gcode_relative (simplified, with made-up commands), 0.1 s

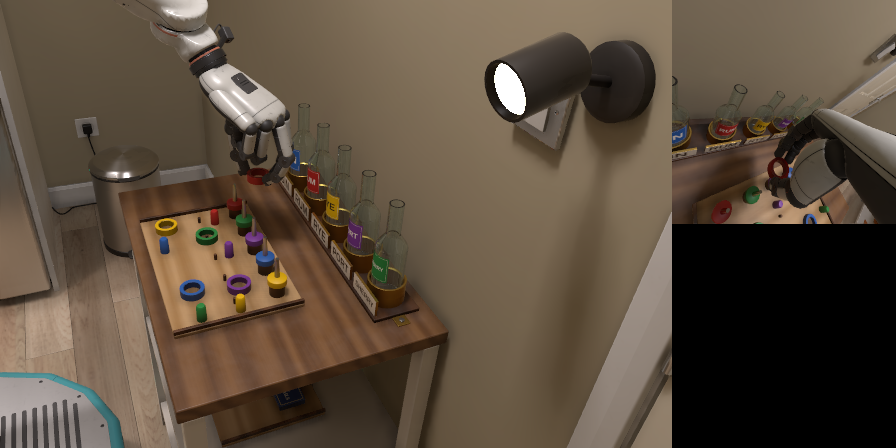R 643 -29 157, -1 -2 -100, 67 -74 1, 34, tips 20 37 177, 34 91 178, 9 92 178, -14 59 80, -31 59 73. Base. Camera 364 -945 690, 36 75 -56, 91 -40 5

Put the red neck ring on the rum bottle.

G91 G1 X19.0 Y7.3 Z11.8 A0.0 B0.0 C0.3 S19.1
